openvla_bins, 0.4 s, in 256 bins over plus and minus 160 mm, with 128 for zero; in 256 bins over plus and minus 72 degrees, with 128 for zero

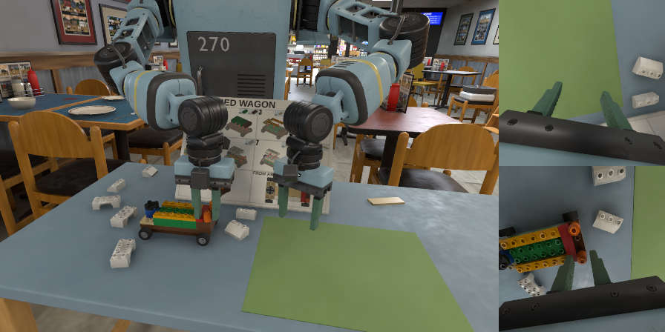R -90 100 630, -2 93 37, 99 7 -11, 27. L 104 109 632, -2 93 37, -78 -25 57, 65. Base. Camera 401, 2 -93 -37

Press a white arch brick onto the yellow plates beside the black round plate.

128 117 123 128 127 128 63 128 128 128 128 128 128 152 128 128 128
